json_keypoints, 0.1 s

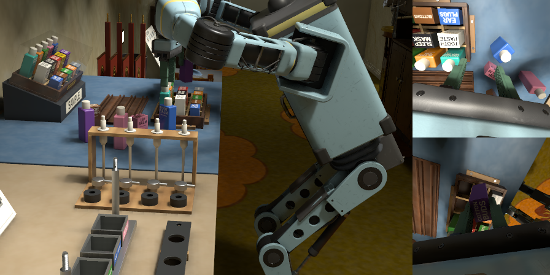R 415 -138 146, 0 -1 -100, -87 -50 0, 29. L 448 179 151, 0 -1 -100, 21 98 -1, 52. Base. Camera 298 1829 525, 2 -95 -31, -100 -3 4
{"right": {"points": [414.1, -136.7, 266.5, 435.7, -126.2, 146.4, 393.4, -150.4, 146.6]}, "left": {"points": [447.8, 179.6, 271.1, 455.3, 214.4, 151.0, 439.8, 143.6, 151.3]}, "base": [0.0, 0.0, 0.000]}

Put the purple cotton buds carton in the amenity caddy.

{"right": {"points": [413.1, -124.6, 259.8, 434.7, -120.6, 139.9, 393.2, -130.6, 139.7]}, "left": {"points": [446.3, 201.4, 268.9, 463.9, 232.6, 148.8, 427.3, 170.0, 149.1]}, "base": [0.2, 0.0, 0.000]}
